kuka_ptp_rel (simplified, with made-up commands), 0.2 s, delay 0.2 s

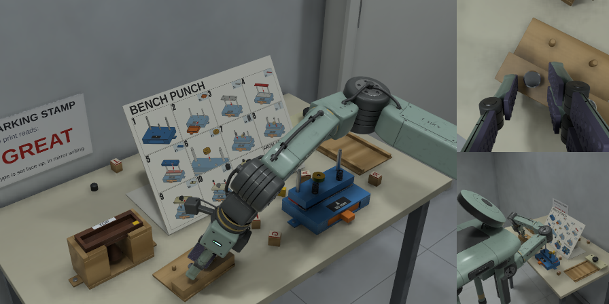R joints 7 101 -89 100 74 -82 -104, 706 390 864, 45 15 -88, 33 -94 0, 30. Torso joints 589. Base. Camera 171 993 1657, 50 -66 -55, -80 -60 -1

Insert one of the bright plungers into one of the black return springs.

PTP_REL {A1 -0.02, A2 -0.01, A3 -0.03, A4 0.02, A5 -0.06, A6 -0.01, A7 0.04}
